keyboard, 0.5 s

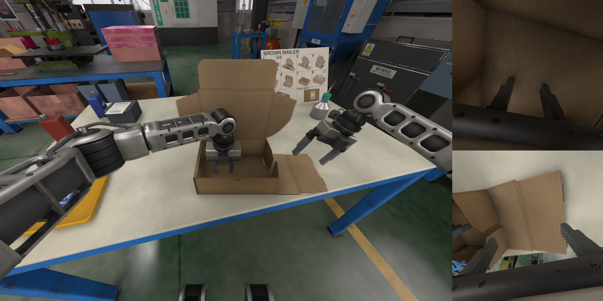R 287 364 364, -39 92 0, 92 39 0, 110. L -9 434 362, 0 100 1, 100 0 1, 45. Base. Head 0 43. Camera 449, 0 68 73, 100 0 0

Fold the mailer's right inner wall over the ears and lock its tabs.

R> d4 f32 j10
